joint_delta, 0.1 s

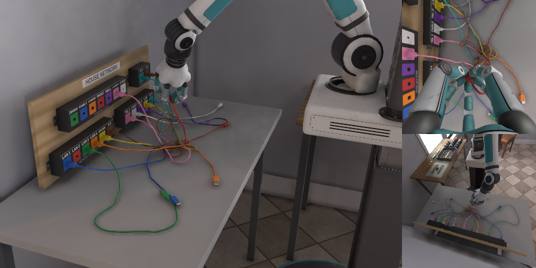R joints -20 26 110 -40 43 -78, 599 81 213, 28 -37 -89, -55 70 -46, 17, tips 0 -19 145, 13 -5 146, 10 12 145, -10 12 145, -12 -5 146. Torso joints 731. Base. Camera 76 1346 707, 28 -86 -41, -95 -32 3

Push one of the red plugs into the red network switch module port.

R460522469478460431503t500529478i462512464m479470470r522470469l539512462
